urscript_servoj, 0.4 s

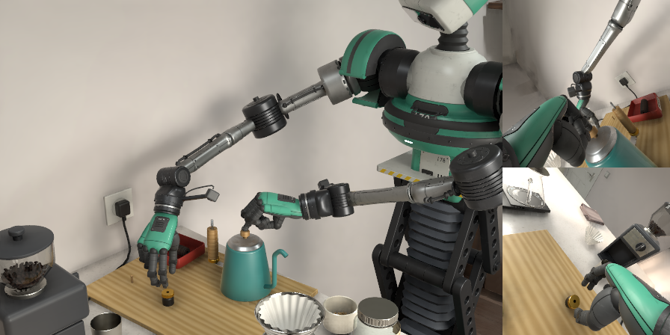R joints 55 42 -60 56 84 -46 -28, 614 -303 86, 0 1 -100, 87 49 0, 42, tips 15 18 124, 23 75 125, 6 75 125, -10 40 66, -22 39 60. L joints 75 9 -112 94 -24 -42 109, 440 -219 172, 44 -48 -76, -51 56 -65, 0, tips 21 -44 80, 17 -51 125, 6 -44 75, -10 -40 66, -22 -39 60. Torso joints 459. Base. Camera 1292 697 811, -64 -68 -37, -72 69 -1
servoj([0.9601, 0.7261, -1.0527, 0.9709, 1.4624, -0.7971, -0.4956]) # right
rq_move(144) # right
set_thumb([0.015, 0.018, 0.124]) # right
set_index([0.023, 0.075, 0.125]) # right
set_middle([0.006, 0.075, 0.125]) # right
set_ring([-0.010, 0.040, 0.066]) # right
set_little([-0.022, 0.039, 0.060]) # right
servoj([1.3035, 0.1657, -1.9534, 1.6365, -0.4193, -0.7393, 1.9108]) # left
rq_move(255) # left
set_thumb([0.021, -0.044, 0.080]) # left
set_index([0.017, -0.051, 0.125]) # left
set_middle([0.006, -0.044, 0.075]) # left
set_ring([-0.010, -0.040, 0.066]) # left
set_little([-0.022, -0.039, 0.060]) # left
set_torso([0.459])
set_base([0.000, 0.000, 0.0000])

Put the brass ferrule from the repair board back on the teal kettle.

servoj([0.9323, 0.6963, -1.0525, 0.9244, 1.4451, -0.7465, -0.4909]) # right
rq_move(143) # right
set_middle([0.006, 0.076, 0.125]) # right
set_little([-0.021, 0.039, 0.059]) # right
servoj([1.2956, 0.1597, -1.9590, 1.6199, -0.4200, -0.7308, 1.9135]) # left
set_thumb([0.021, -0.045, 0.080]) # left
set_index([0.017, -0.048, 0.123]) # left
set_middle([0.006, -0.043, 0.075]) # left
set_ring([-0.010, -0.040, 0.067]) # left
set_little([-0.022, -0.039, 0.059]) # left
set_base([0.000, 0.000, -0.0001])
